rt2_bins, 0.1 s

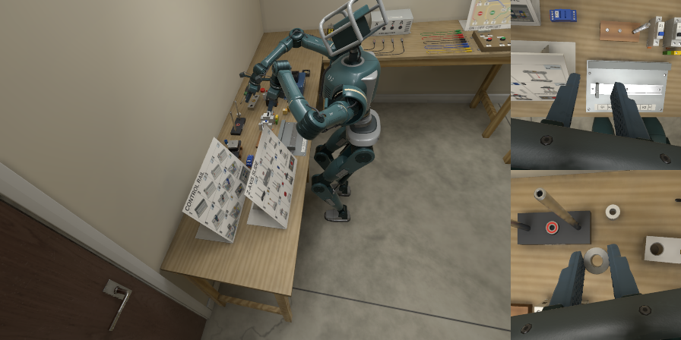R 618 -96 971, 49 10 -86, 20 -98 0, 26. L 381 217 1160, 30 -6 -95, -19 -98 0, 35. Base. Camera 117 1189 1912, 26 -59 -76, -96 -22 -16

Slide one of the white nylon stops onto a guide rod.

0 134 133 137 128 128 142 255 128 128 128 128 128 128 174 128 128 128
